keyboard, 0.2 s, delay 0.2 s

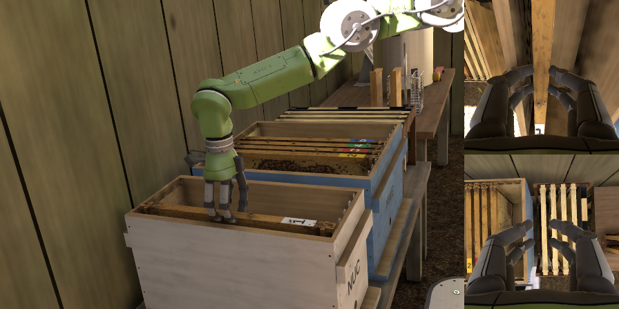R 303 230 1614, -44 87 23, 47 0 89, 25, tips 18 -21 147, 18 21 147, -18 21 147, -18 -21 147. L -69 466 942, 0 100 0, 46 0 89, 20, tips 18 17 146, 18 -18 146, -18 -19 146, -18 17 146. Base. Camera 1276, -5 33 94, 99 13 0

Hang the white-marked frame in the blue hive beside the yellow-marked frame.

R> x1 L> a2 r16 w1 x15
